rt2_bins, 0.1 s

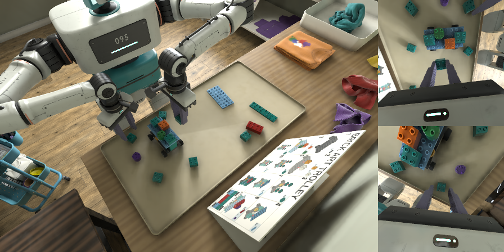R 298 -132 64, 0 0 -100, 43 -90 0, 48. L 400 53 126, -1 1 -100, -99 -15 1, 30. Base. Camera 804 -149 761, -47 27 -84, 56 83 -5

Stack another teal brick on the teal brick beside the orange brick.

0 128 128 125 128 128 128 159 134 116 132 128 128 125 255 128 128 128
